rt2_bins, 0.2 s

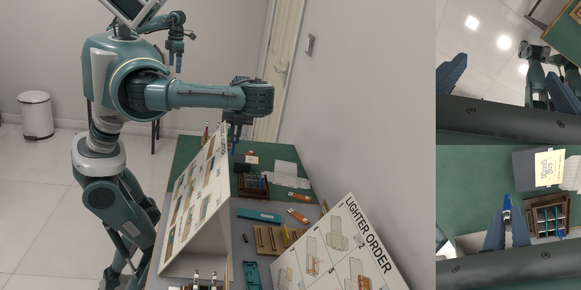R 404 -117 145, 0 1 -100, 93 -36 0, 10. L 298 366 281, 0 0 -100, 0 -100 0, 110. Base. Camera -126 -1148 708, 37 81 -46, 93 -36 11

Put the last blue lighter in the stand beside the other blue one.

0 132 91 129 128 128 128 238 128 128 128 128 128 128 0 128 128 128
